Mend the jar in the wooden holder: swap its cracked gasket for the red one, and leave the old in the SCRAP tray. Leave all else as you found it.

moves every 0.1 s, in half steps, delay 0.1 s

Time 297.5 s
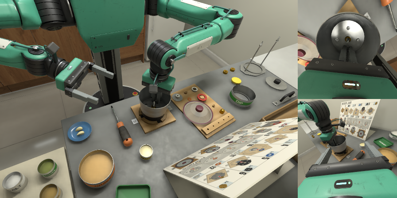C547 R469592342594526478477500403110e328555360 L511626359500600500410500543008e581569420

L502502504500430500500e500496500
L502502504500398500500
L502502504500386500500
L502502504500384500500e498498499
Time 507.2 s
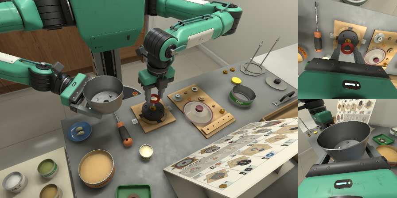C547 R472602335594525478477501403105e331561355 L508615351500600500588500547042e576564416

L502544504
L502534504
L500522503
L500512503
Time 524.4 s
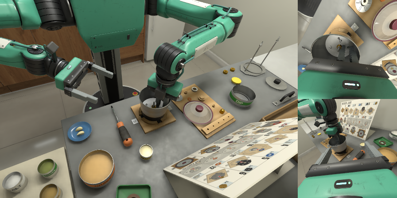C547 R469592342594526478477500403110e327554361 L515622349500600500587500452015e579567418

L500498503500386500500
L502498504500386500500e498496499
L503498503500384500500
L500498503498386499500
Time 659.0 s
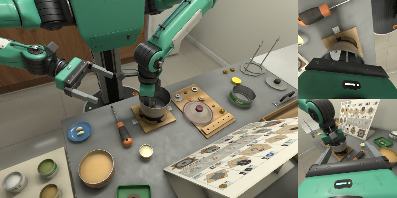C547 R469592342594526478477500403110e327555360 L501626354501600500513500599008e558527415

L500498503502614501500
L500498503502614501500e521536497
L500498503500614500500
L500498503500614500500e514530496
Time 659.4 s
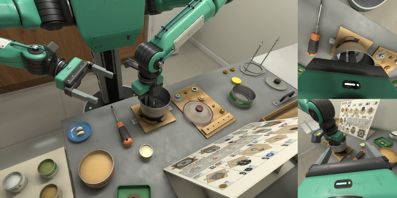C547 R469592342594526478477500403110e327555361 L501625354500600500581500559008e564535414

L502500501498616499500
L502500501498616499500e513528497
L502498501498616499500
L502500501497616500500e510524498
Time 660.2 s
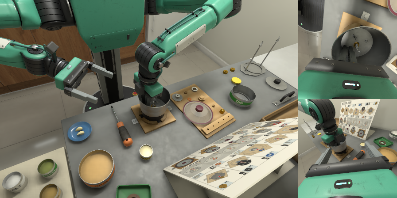C547 R468592342594526478477500403110e327555361 L501625354498600501559502419008e569546414

L504500501496616499500
L502500501498614499500
L503498503498606499500e503518497
L502498501500568500500
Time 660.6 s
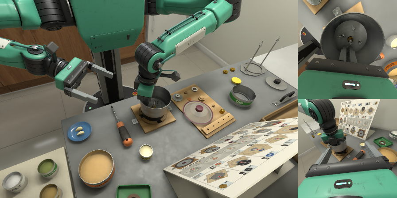C547 R469592342594526478477500403110e327555361 L501625354500600501469501405008e571551413

L502498501500526500500
hold
hold
L503498503498498499510
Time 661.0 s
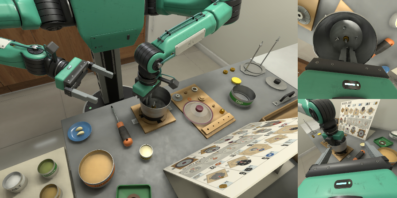C547 R469592342594526478477500403110e327555361 L501626354500600501442501419008e571552413

L503498503498498499507
hold
hold
L500496503
L502486501
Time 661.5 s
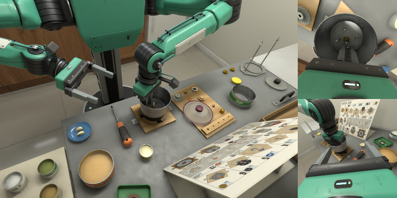C547 R469592342594526478477500403110e327555361 L502625354501600500442500418015e571551413

L504476501500492500500
L503480503499454502500e499482504
L502492501499412502500e496482502
L500498503500390500500e493484499
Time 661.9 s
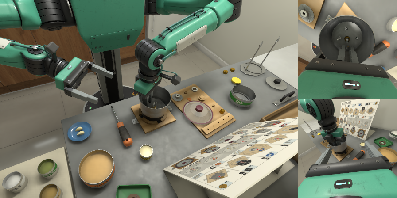C547 R469592342594526478477500403110e327555361 L502622353500600500454500411015e571549414

L500500503500386500500
L500498503500386500500e492478501
L500498503500386500500
L500496503500386500500e490478499
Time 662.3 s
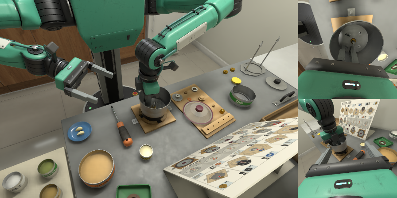C547 R469592342594526478477500403110e327555361 L502622353500600500523500403015e570545414

L500498503500384500500
L500498503499384502500e487476500
L502498501499386502500
L500498503500388500500e484474500
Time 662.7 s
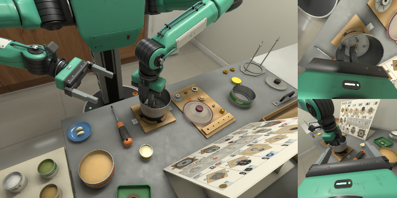C547 R469592342594526478477500403110e327555360 L502622353500600500592500462015e567540415

L500498503500386500500
L499498502500384500500e482472500
L500498503499384502500
L500498503499386502500e477468502
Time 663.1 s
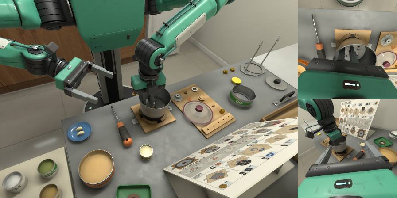C547 R469592342594526478477500403110e327555361 L502622353500600500590500543015e564534415

L500498503500386500500
L502496501500386500500e472466500
L500500503500394500500
L497510503499432502500
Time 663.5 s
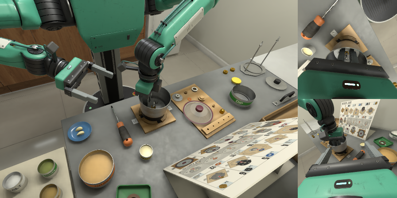C547 R469592342594526478477500403110e327554361 L502622353500600500538500592015e559526416

L496522505
L500516503500496500500
hold
L500498503
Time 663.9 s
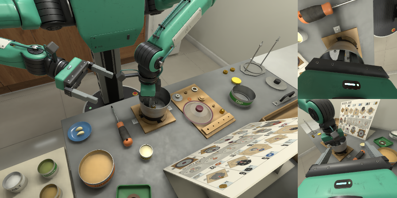C547 R469592342594526478477500403110e327554360 L501625354500600500499500600015e557525415

L499498504500502500485
hold
hold
hold
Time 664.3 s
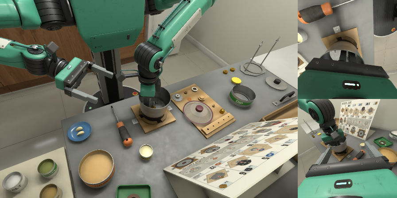C547 R469592342594526478477500403110e327554360 L501625354500600500499500600007e557525415

L500498503500506500500
L500500503500546500500e508514496
L500500503499588502500
L500500503499610502500e527536496
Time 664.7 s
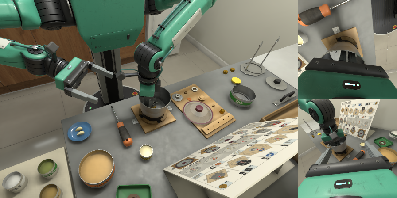C547 R469592342594526478477500403110e327554360 L501625354500600500504500600007e557526415

L502500501500616500500
L500500503500614500500e521536497
L500500503500614500500
L500500503500614500500e518534497
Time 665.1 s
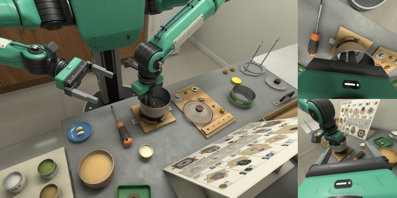C547 R469592342594526478477500403110e327555361 L501625354500600500581500559007e563533414

L502500501498616499500
L502500501498616499500e514532496
L502500501500616500500e513528497
L502500501497616500500
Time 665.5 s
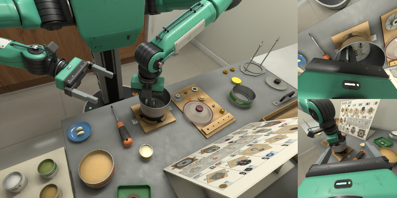C547 R469592342594526478477500403110e327555360 L501625354500600501600500490007e566540414

L503500503497614500500e510526498
L504500501497616497500
L504502501497616497500e504522495
L504500501498616499500
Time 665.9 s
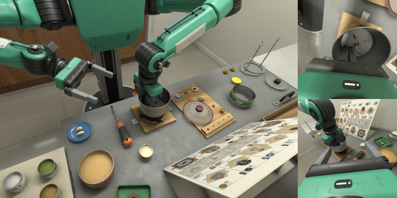C547 R468592342594526478477500403110e327555361 L501625354499600501550501414007e569546414

L504502501496616499500e504516498
L502500501496614499500
L502500501498606499500
L502500501500568500500
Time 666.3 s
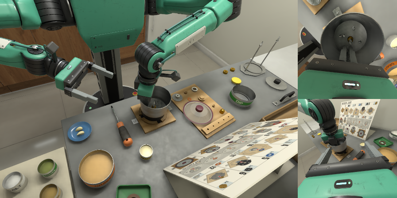C547 R469592342594526478477500403110e327554360 L501625354500600500469500405007e570549414

L502500501500526500500
hold
hold
L502500501500498500510
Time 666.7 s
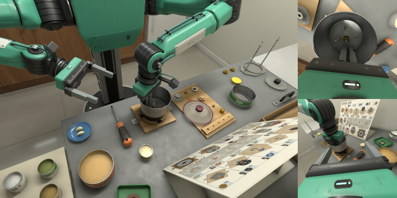C547 R469592342594526478477500403110e327555361 L501625354500600500442500419007e571552413

L502500501500498500507
hold
hold
L502496504
L503486503
